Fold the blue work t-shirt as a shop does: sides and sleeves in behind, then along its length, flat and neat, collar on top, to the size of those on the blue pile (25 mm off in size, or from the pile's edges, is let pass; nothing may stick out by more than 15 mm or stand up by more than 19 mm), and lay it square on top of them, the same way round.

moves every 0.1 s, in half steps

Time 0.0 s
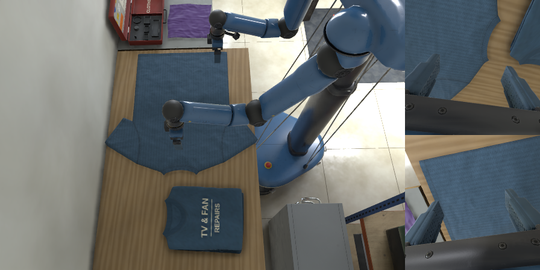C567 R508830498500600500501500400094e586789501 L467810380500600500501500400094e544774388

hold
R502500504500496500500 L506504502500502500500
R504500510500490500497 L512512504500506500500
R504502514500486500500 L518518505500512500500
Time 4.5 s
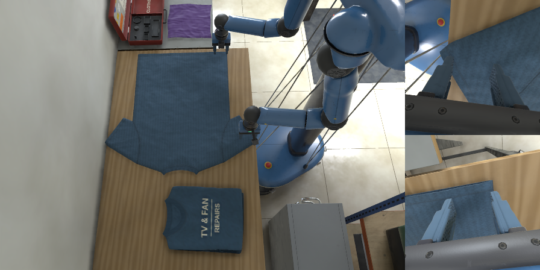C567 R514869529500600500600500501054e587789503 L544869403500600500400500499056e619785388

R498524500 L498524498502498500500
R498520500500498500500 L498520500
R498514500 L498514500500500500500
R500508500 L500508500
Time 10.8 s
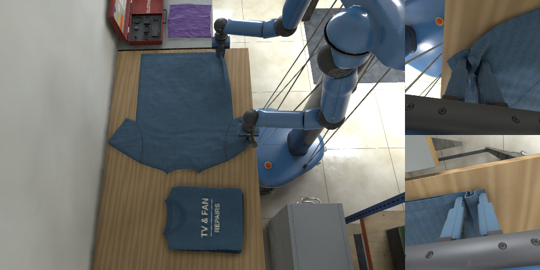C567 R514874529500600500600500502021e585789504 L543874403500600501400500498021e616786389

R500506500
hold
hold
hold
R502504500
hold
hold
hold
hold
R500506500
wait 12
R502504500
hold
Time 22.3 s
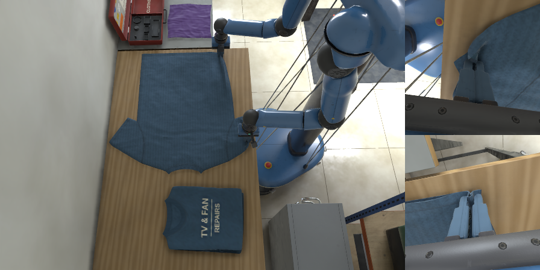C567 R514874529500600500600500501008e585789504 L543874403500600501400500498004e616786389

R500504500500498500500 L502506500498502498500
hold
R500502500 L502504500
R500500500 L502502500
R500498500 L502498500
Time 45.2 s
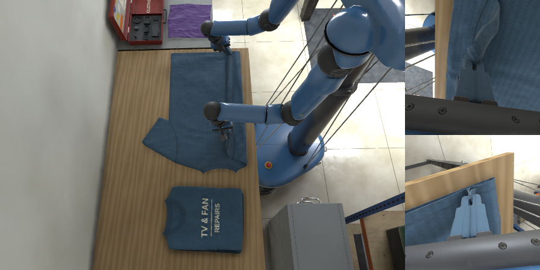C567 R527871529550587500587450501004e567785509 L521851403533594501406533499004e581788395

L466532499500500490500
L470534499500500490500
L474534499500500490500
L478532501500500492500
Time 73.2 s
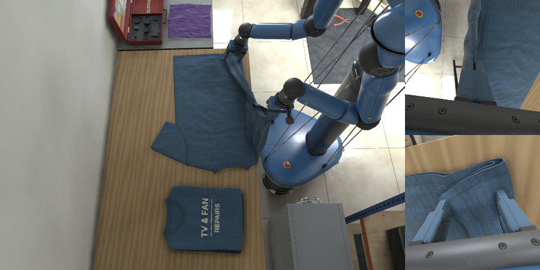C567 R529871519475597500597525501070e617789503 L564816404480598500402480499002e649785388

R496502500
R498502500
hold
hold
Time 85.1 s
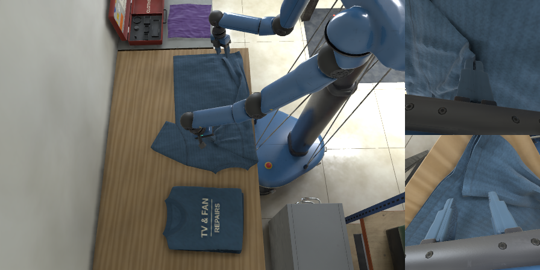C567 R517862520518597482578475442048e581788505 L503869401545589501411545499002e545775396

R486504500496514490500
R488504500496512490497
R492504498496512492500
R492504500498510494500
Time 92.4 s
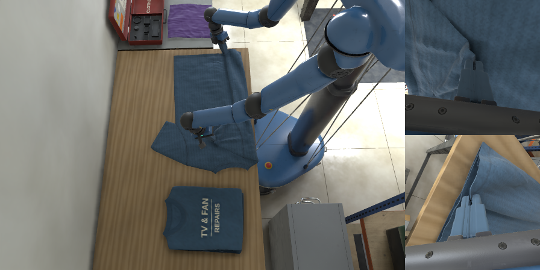C567 R521869528533589467563453438003e566784514 L503869401545589501411545499002e545775396

R496506500
R500502500
hold
hold
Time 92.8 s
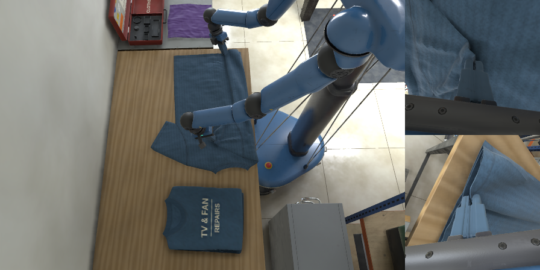C567 R520870528533588467563453438003e565784515 L503869401545589501411545499002e545775396

hold
hold
R500502498498500498500 L500502500
R502504496 L498506500
R502504494498500498500 L498508500
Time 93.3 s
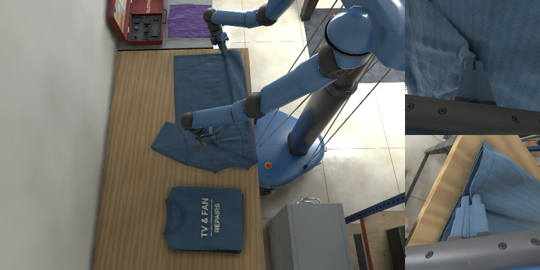C567 R521871528534588467563452438003e565784515 L503869401545589501411545499002e543774396

R504506492498500498500 L498506500498500500500
R504506494498500498500 L498506500
R504504494498500498506 L498506500500500500510
L498502500500500500508
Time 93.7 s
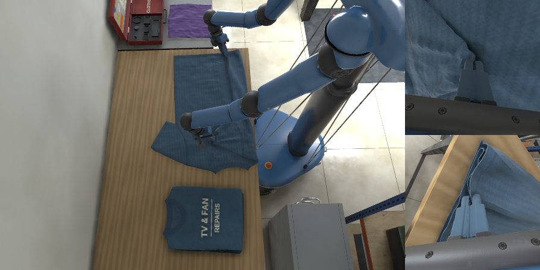C567 R521872527536587465562450439003e564783515 L502871401545589500411545499002e541772397

R500496500498500500514 L500498500500500500516
L500496500
R500494500500500500523 L500494500500500500525
R500494500 L500494500
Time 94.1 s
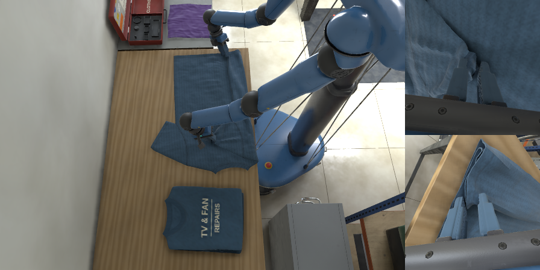C567 R521871527536587465562450439026e564783515 L502870401545589500411545499026e541773397

R500496500 L502496500
L500498500
R500498502500500500503 L498498500
R498492504 L494494500500500502500
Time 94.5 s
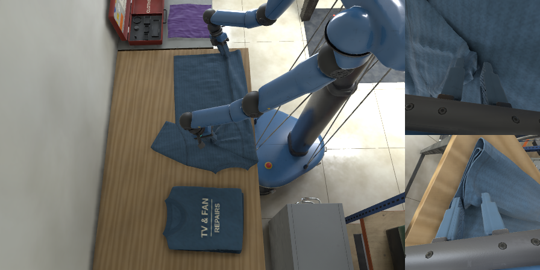C567 R521870527536587465562450439029e564783515 L502870401545589500411545499027e542773397

R494484508500500500504 L492488500500500504506
R492480510 L490484500500500506500
R490476510500498500503 L490480500500500508511
R486474508502496504500 L488476500500500510500
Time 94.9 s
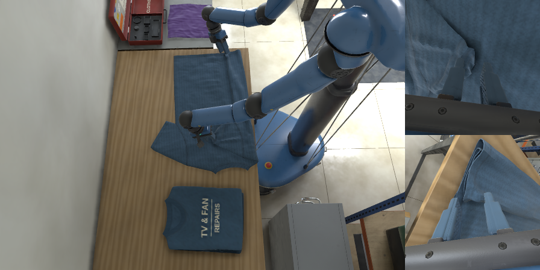C567 R519866529536587465562450440036e563783516 L499866401541591500409541499027e546776396

R482472505504494508500 L486476500500500512512
R480472503508488514500 L484474500500500514500
R478474503511484518504 L482474499500500514500
R476474501511484520500 L482474497500500514500
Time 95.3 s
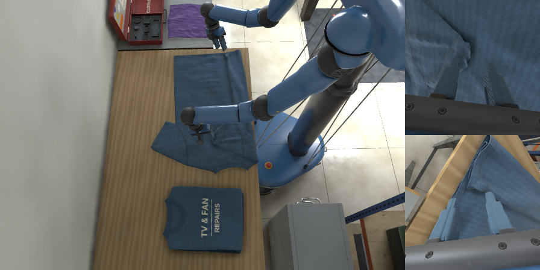C567 R515860530529592473572460443040e567785513 L496861401532595500405532498039e553780396

R474474499509484520500 L484476496500500514503
R474478499509484518500 L486478496500500514500
R474480499510486516500 L486480496500500514500
R480484497508488514500 L488482498500500510500
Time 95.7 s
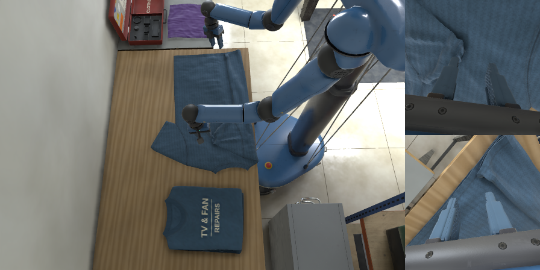C567 R509855530518597483583475450040e571786509 L492856400521598500402521498042e558782395

R484488498506492510503 L490486498500502508500
R490494498502496506500 L496492498
hold
R500500500500500500500
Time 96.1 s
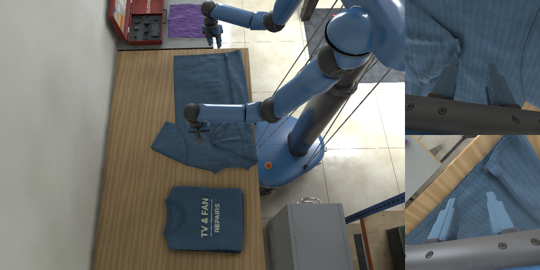C567 R507854529514598486586481453043e572786509 L491854400518598499402518499042e560783395

hold
hold
hold
R492500500502494504500 L492500500502498504500
R484502498504488508497 L484502498502498508500
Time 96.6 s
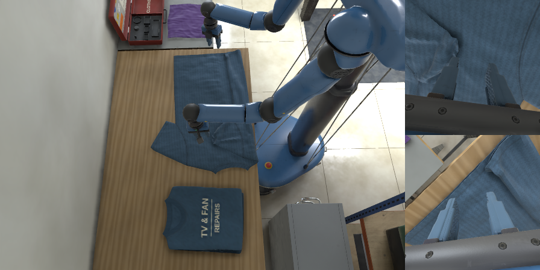C567 R505854529513598487588483455043e572786508 L490854400516599500401516498042e560783395

R476506497504484510500 L478502495500498512500
R470506497506482512500 L474502495500498514497
R466506497506478514500 L470504495500498516500
R462508495506476516500 L468504495499498518500
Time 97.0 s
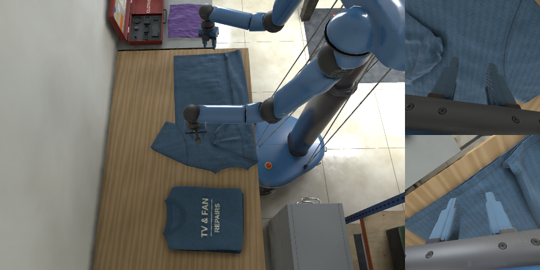C567 R500855528506599492594492467040e571786508 L485854399506600500400506497042e560783395

R460508495507476518500 L466504495499498518500
R460506495507474518497 L464504493501496518500
R462506495507474518500 L466502493501496518500
R462506495505476518500 L466502495499498518500
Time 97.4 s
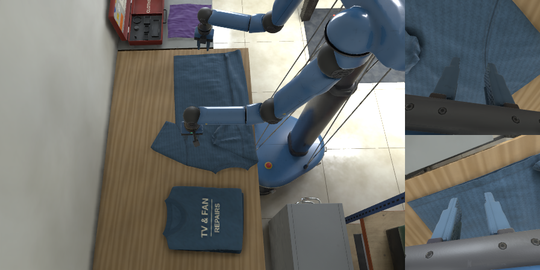C567 R491857527493600497599506486037e571786507 L477855398493600501400493495039e560783394

R464506495506478516500 L468502495499498518500
R466504497506480514500 L472502495500498516497
R474504497506484512500 L478502495500498512500
R480504497504488508500 L484500498500498508500
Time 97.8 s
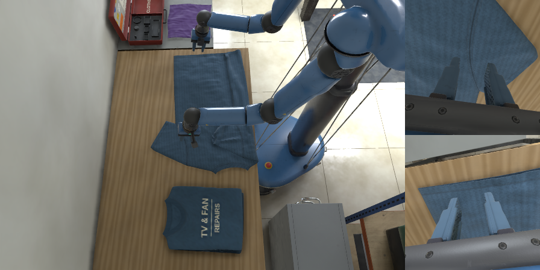C567 R483858526482598500598518502037e570786507 L470856397481598500402481493039e560783394

R490502498502492504500 L490500498500500506500
hold
L502500500500500500500
hold
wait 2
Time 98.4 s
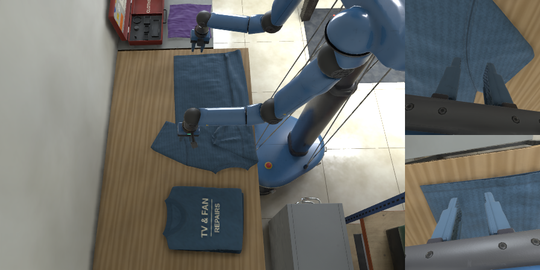C567 R482858526481598500598519505037e569786507 L470856397479598500402479493036e560783394

B502500500
B508500500
B516500500
B523500501
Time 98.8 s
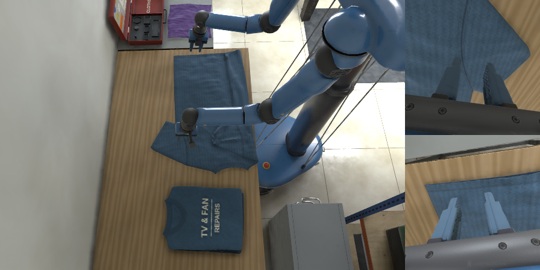C567 R478858526481598500598519505037e566786507 L466855397479598500403479493036e557783394

B527500501
B527500500
B523500500
B515500500
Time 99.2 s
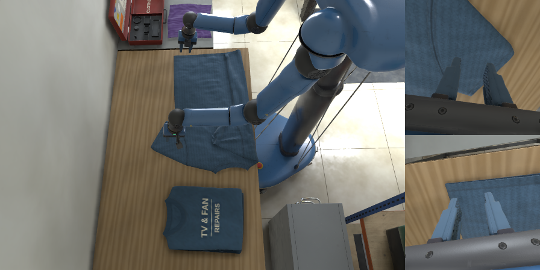C567 R465859526482598500598518505037e554786507 L453857396480598500402480493036e545783394

B507500500
hold
hold
hold
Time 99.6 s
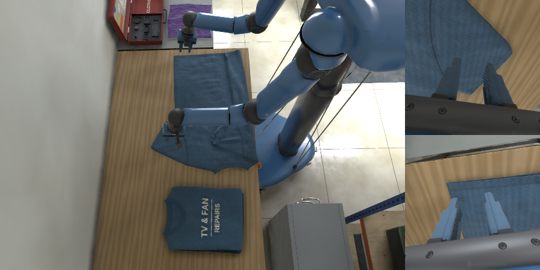C567 R466858526481598500598519505037e552786507 L454856396479598500402479493036e544783394

hold
hold
hold
hold
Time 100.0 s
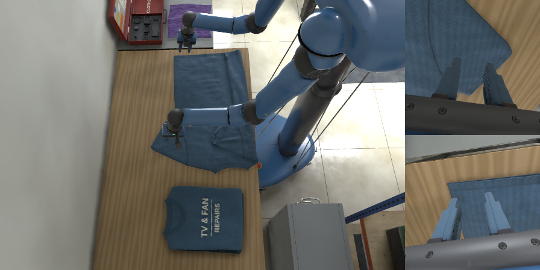C567 R465859526481598500598519505037e553786507 L453856396479598500402479493036e544783394

hold
hold
hold
hold
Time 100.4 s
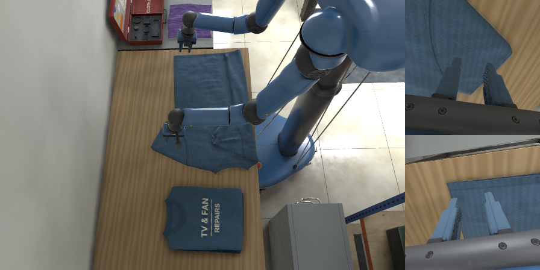C567 R466858526481598500598519505037e552786507 L453856396479598500402479493036e544783394

hold
Re502512500 Le502512500
R500498500e504518500 L500498500e504520500
Re504522498 Le504522500
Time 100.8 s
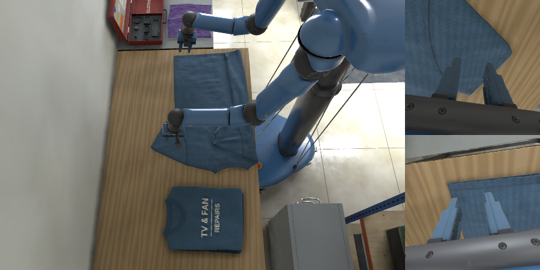C567 R465859526481598500598519505037e553788506 L453856396479598500402479493036e544785394

Re502522500 Le504524500
Re504528500 Le504528500
R500498500e502530500 Le504532500
Re502534500 L500498500e502534500
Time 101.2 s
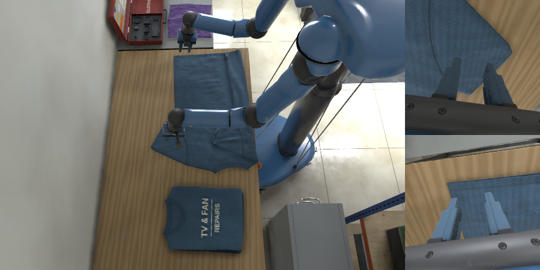C567 R465858526481598500598519505037e554794506 L453856396479598500402479493036e545791394

Re502536500 Le502536500
Re500538500 Le500538500
Re500540500 Le500540500
Re498540500 Le498540500
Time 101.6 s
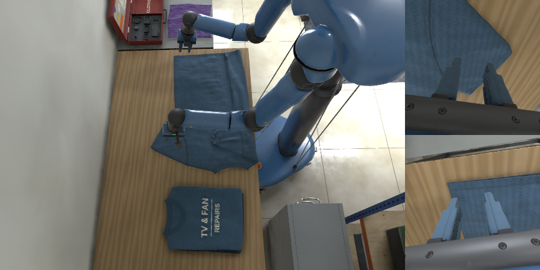C567 R465858526481598500598519505037e554802506 L453856396479598500402479493036e545800394

Re498540500 Le496540500
Re496540502 Le496540500
Re494540502 Le494540500
Re494540502 Le494538500
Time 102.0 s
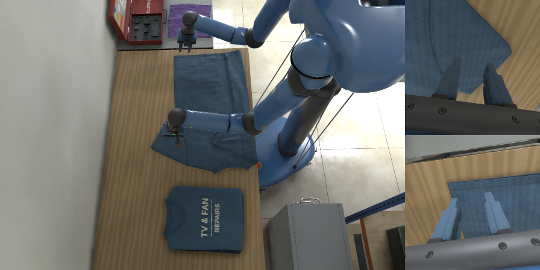C567 R465858526481598500598519505037e553811506 L453856396479598500402479493036e545809394

Re494538502 Le492538500
Re492538502 L500500500e492536500
Re492538502 Le492536500
Re490538502 Le490536500
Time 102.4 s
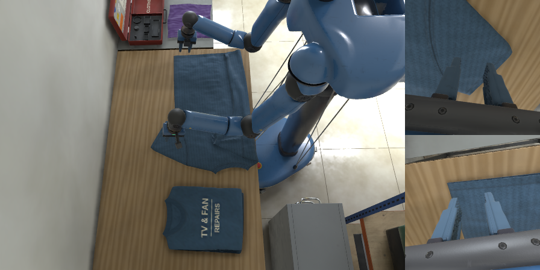C567 R465858526481598500598519505037e552820507 L453856396479598500402479493036e543817394

R500500500e490538504 Le490536500
Re488536504 Le488536500
R500500500e490530504 Le490530500
Re492524502 Le492524500
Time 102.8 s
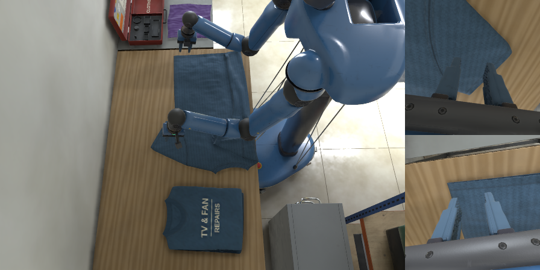C567 R465858526481598500598519505037e549828507 L453856396479598500402479493036e541825394

Re492518502 L500502500e492518500
Re494516502 Le494516500
hold
R500502500e498508500 Le498508500
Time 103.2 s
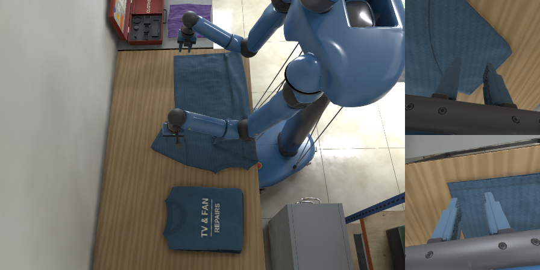C567 R465858526481598500598519505037e548831508 L453856396479598500402479493036e540828394

hold
hold
hold
hold
R496500500500500498500 L492500498500500498500
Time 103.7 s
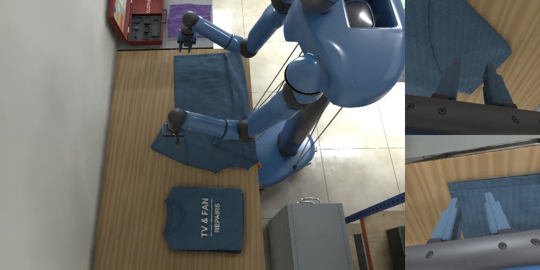C567 R465858526481598500598519505037e548832508 L453856396479598500402479493036e539828394

R490502500500500496500 L484500498500500496500
R486504498500500494500 L476502497500500494500
R484504498500500494500 L470504497500500492500
R484504498500500494500 L468504497500498492500
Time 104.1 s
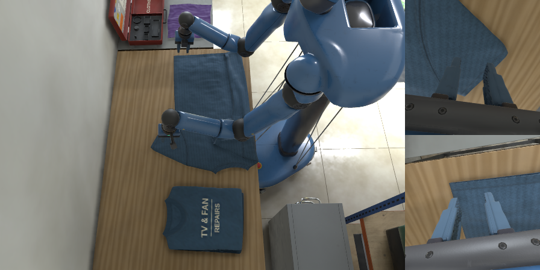C567 R462859525485599500599515505037e544830508 L448857396484599500402484493036e533825394

R484506498500500492500 L468504497500498492500
R482506497500500490500 L468506497500500492500
R482508497500500490500 L466508497500500490500
R482510499500500492500 L466510497500500490500
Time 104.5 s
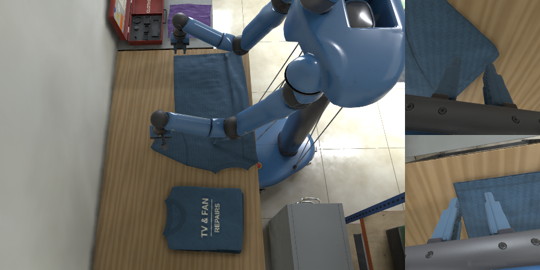C567 R459860525491600500599509505037e537828509 L442858395490599500401490492036e523819394

R482512499500500492500 L468510497500500490500
R484512498498500490500 L470512497500498490500
R486510498500500492500 L472512497500498492500
R488512498500500494500 L474516499500500492500
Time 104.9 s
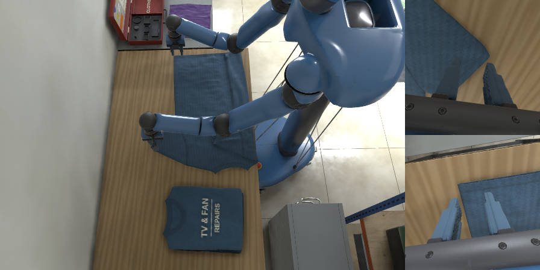C567 R455863525499600500600501505037e531825509 L434861394499600500400499491036e514812393

R490514498500500494500 L476520499500500494500
R490514498500500494500 L480522499500500494500
R490512498500500496500 L484522498500500494500
R494512500500500496500 L486520500
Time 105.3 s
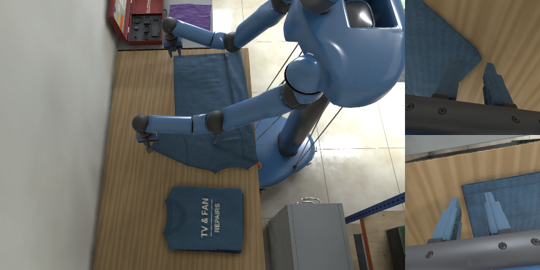C567 R452867524503600500600497505037e528823510 L429866394504600500400504492036e506804393

R496510500500500496500 L490516500498500498500
L496508500
L498500500500500500500
hold
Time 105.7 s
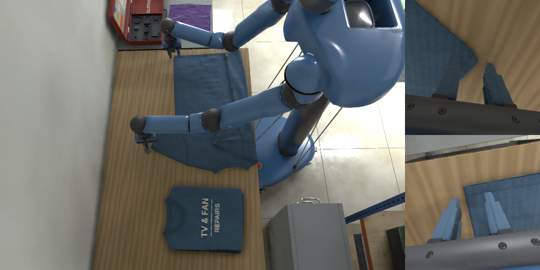C567 R452868524505600500600495505037e526822510 L427868394505600500400505492036e504800393

hold
R500504500 L502504500
R498510500 L502508500
R498512500 L500512500
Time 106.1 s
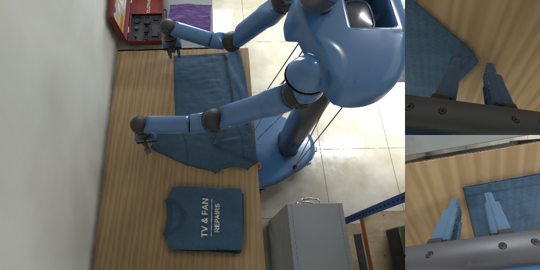C567 R452869524505600500600495505037e526822510 L427869394505600500400505492036e504800393

R498514500 L500514500
R498516500 L500514500
R498516500 L500514500
R498512500500502500500 L500512502
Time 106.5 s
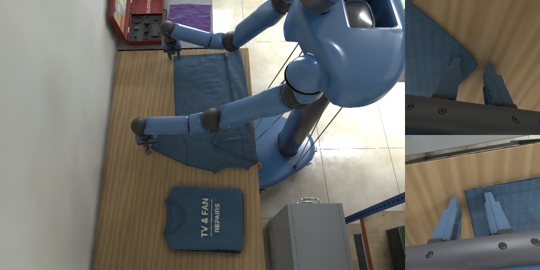C567 R451872524505600500600495505037e526822510 L427872394505600500401505492036e503799393

R498508500 L500510502
R498504500
L500500500
hold
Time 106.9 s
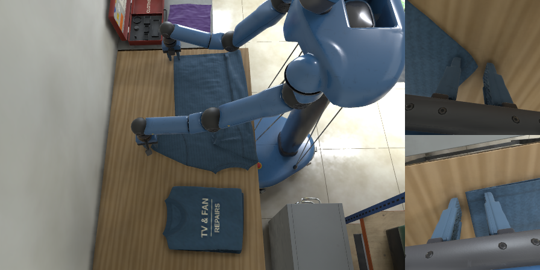C567 R451874524506600500600494504037e526821510 L427874394505600500400505492036e503799394

hold
R502500500 L500500500
L500504500
R500502500 L500504500
L502504500
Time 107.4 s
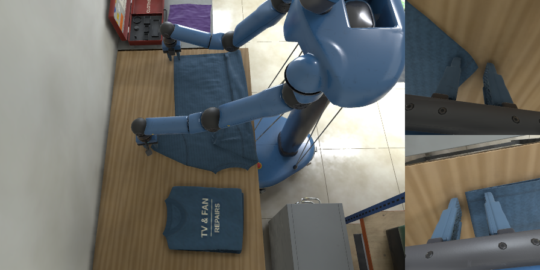C567 R451874524505600500600495504037e526822510 L427874394505600500400505492036e502798394

R500502500 L502506500
hold
R500502500
R500502500
R500502500
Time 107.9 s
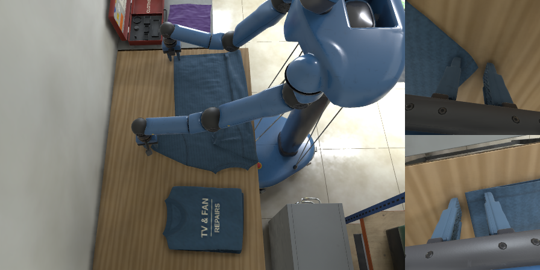C567 R451875524505600500600495504037e526822510 L427875394505600500400505492036e502798393

R500502500
R500502500500500500491 L502506500500500500492
hold
hold
hold
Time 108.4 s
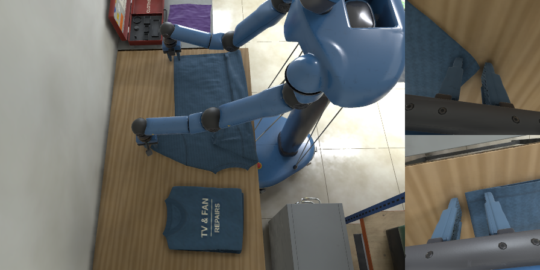C567 R451875524505600500600495504036e526822510 L427875394505600500400505492028e502798393

hold
L500504500
R498504500500500500492 L500504500500500500492
hold
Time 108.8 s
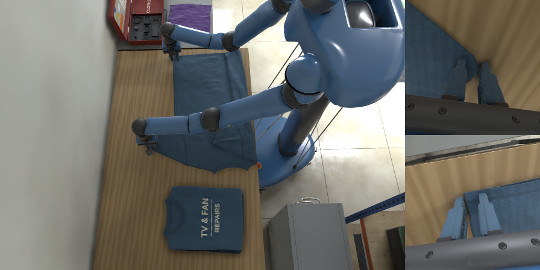C567 R451875524506600500600494504020e526821510 L428874394505600500400505492020e502798394

hold
hold
R500504500500500500490 L500506500500500500492
R500504500500500500490
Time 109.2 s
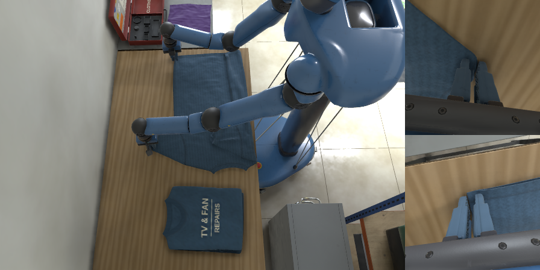C567 R451875524505600500600495504011e526821510 L428874394505600500400505492013e502798393

hold
L500504498
R500504500500500500494 L500504498500500500494
R500504500500500500494 L498506500500500500494
R500504500500500500494 L500506500
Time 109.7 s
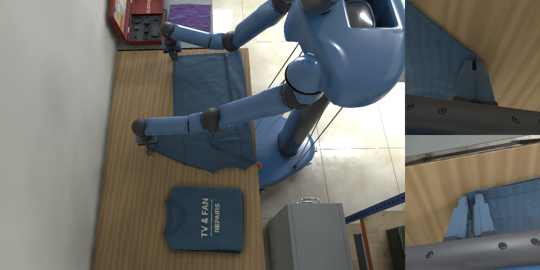C567 R451874524505600500600495504011e526822510 L427874394505600500400505492004e502798393

L500504500500500500495
hold
hold
R500506500 L500506500
hold
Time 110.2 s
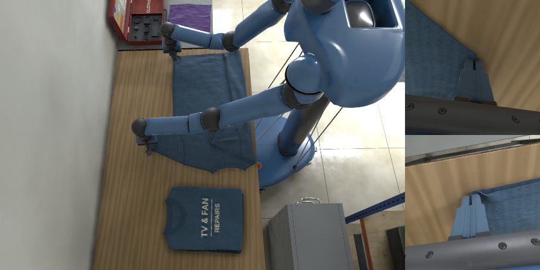C567 R451874524505600500600495504003e526822510 L427874394505600500400505492002e502798393

hold
hold
hold
hold
hold
hold
hold
R500508500
hold
R500506500
hold
hold
hold
hold
hold
hold
hold
R500508500
hold
hold
R498506500
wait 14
L500508500
hold
L500506500
hold
hold
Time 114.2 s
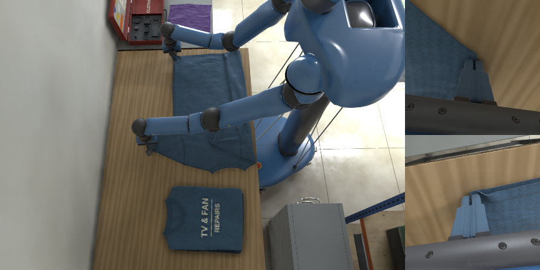C567 R451874524505600500600495504003e526821510 L427874394505600500400505492002e502798393

hold
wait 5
R500502500498498502500 L500494500500500502500
R500496500498498504500 L502482500498500506500
R500492500500500506500 L502472500498500508500
